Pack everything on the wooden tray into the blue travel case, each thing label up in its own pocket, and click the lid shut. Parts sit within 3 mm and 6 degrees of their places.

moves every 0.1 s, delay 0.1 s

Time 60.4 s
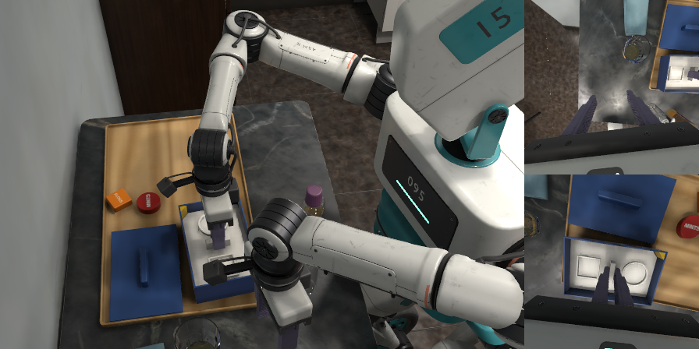C547 R477749433500600500477500597011e490677507 L504715364500600500462500592070e569635329

R500501500500500500540
R500500500500500500536
hold
hold
hold
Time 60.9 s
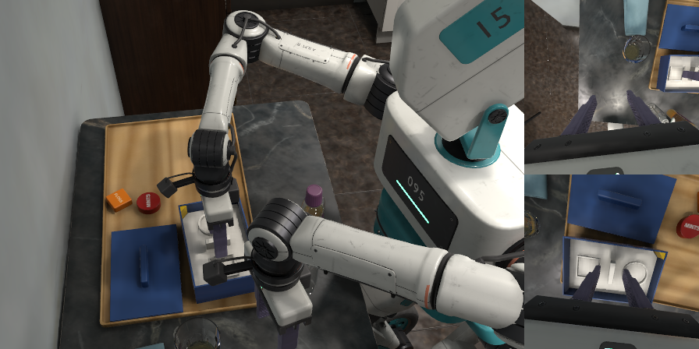C547 R477749433500600500477500597057e490677507 L504715364500600500462500592070e569635329

hold
hold
R500494500
R498483501
R488480510500502500500
R472485523500505500500
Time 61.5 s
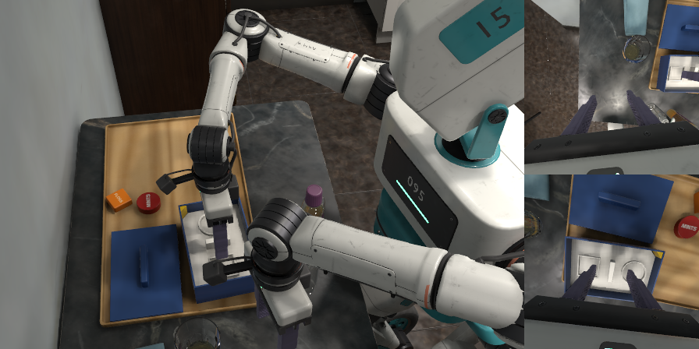C547 R476745433500600500477500597070e490676507 L504715364500600500462500592070e569635329

R460492533500507500500e508498517
R455497537500508500500
R454499537500509500500
R455501537501510501500
R456505536501509501500
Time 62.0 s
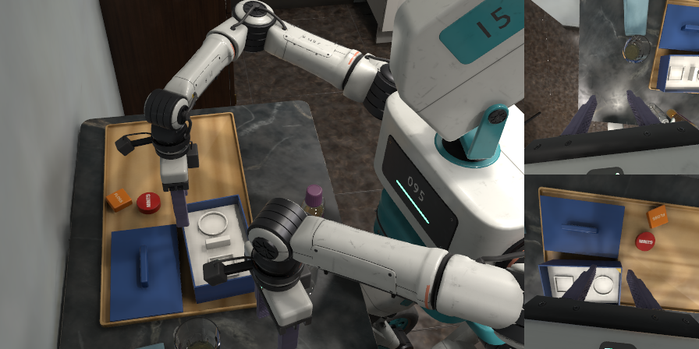C547 R455741450501600499490501599070e494676515 L504715364500600500462500592070e569635329

R458510534500507501500
R467515526500505501500
R482519514501503501500
R493516505
hold
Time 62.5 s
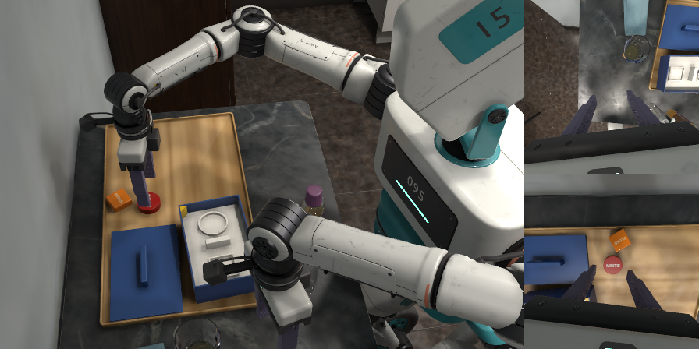C547 R437747466501600499502501600070e493680515 L504715364500600500462500592070e569635329

R499501500
hold
hold
R500510500
R500520500
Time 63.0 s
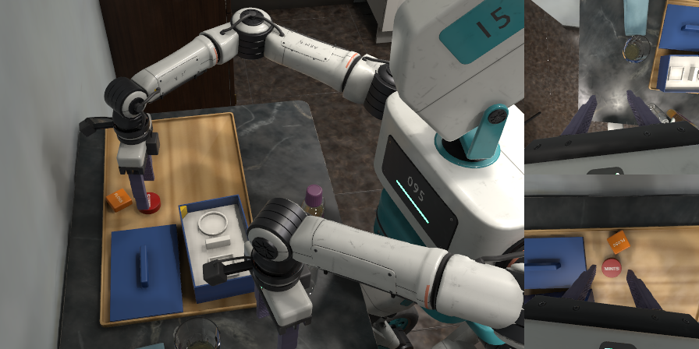C547 R436749466500600500502500600070e493681515 L504715364500600500462500592070e569635329

R500521500e499503499
R500515500e500501500
R500507500
R500503500
hold
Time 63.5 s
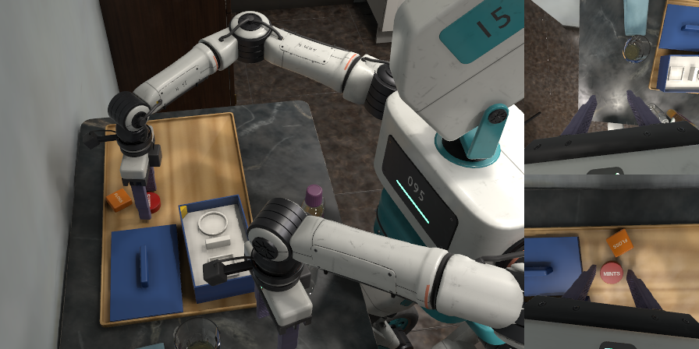C547 R436757466500600500502500600070e493683515 L504715364500600500462500592070e569635329

hold
R500500500500500500460
R500500500500500500460
R500500500500500500460
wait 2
R500500500500500500460
R501498500500501500490
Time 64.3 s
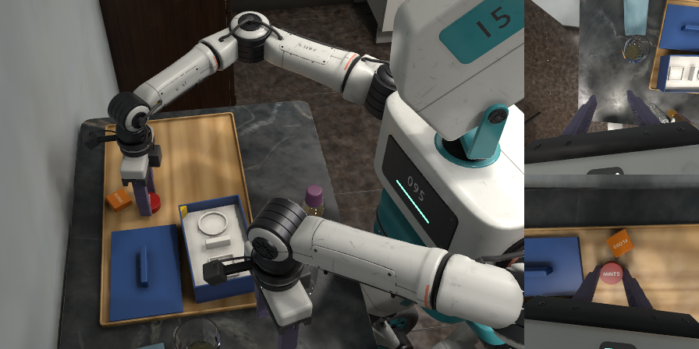C547 R436758466500600500502500600050e493683515 L504715364500600500462500592070e569635329

R501489500500502500490
R502478499500504500490
R510466495500508500500
R519460490500512500500
R531465483500515500500
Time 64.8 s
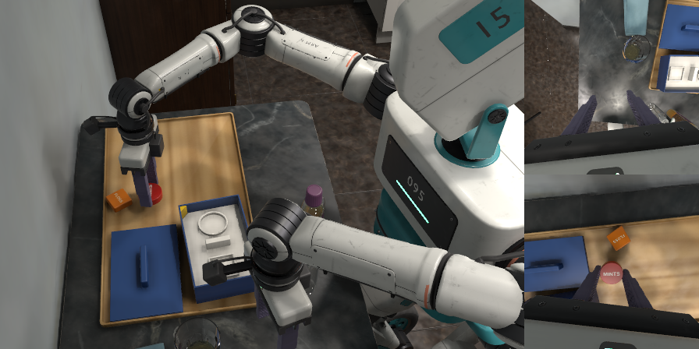C547 R439746465499600500512500599050e494680516 L504715364500600500462500592070e569635329

R541475478500517499500
R546484476500518499500
R548490475500518499500
R546497475500515499500e501492499
R542504477499512498500e499493495
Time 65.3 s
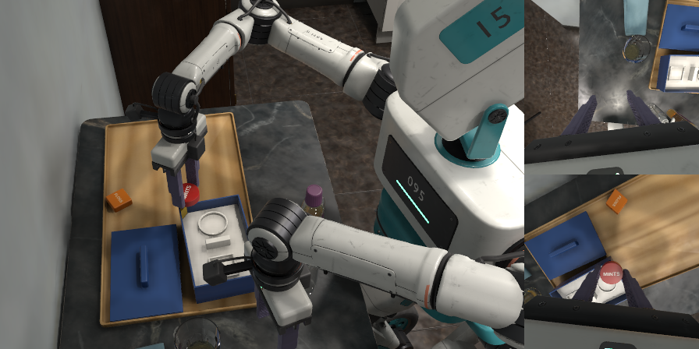C547 R463735452498600501543500590050e496674519 L504715364500600500462500592070e569635329

R528512484499508498500
R514516492499504499500
R505511497
hold
hold
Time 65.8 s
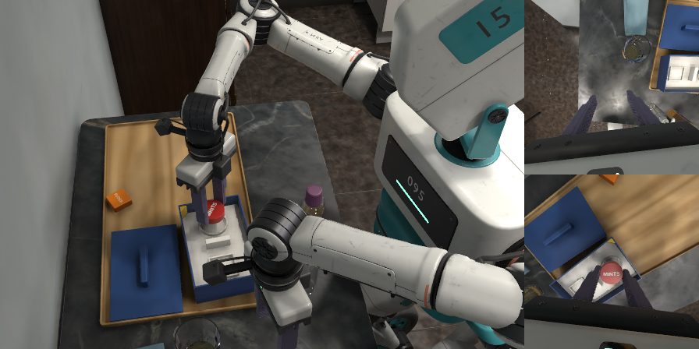C547 R473740446500600500552500585050e496674518 L504715364500600500462500592070e569635329

R500510500
R500520500
R500520500
R500515500
R500508500
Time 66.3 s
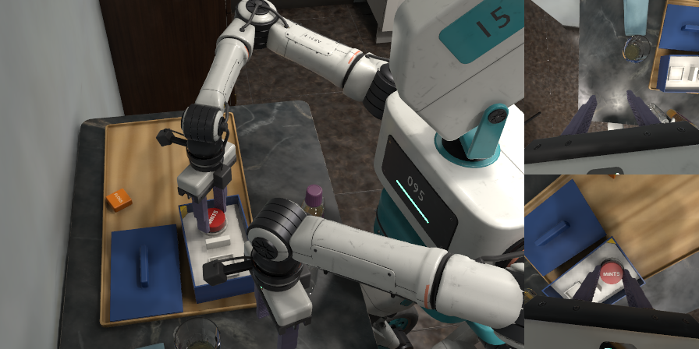C547 R473747446500600500552500585050e495676518 L504715364500600500462500592070e569635329

hold
hold
R500500500500500500516
hold
hold
hold
